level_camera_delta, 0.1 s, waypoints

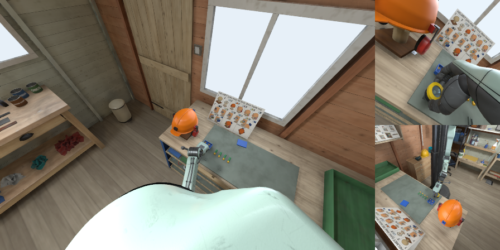R 96 920 444, 0 100 0, 57 0 82, 47, tips 20 23 149, 31 90 150, 8 90 150, -14 52 67. Base. Head -36 52. Camera 980, 0 78 62, 100 0 0

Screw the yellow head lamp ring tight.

R500500500500537500486t501512498i498493499m500494499r500500500 B500500500 E501500
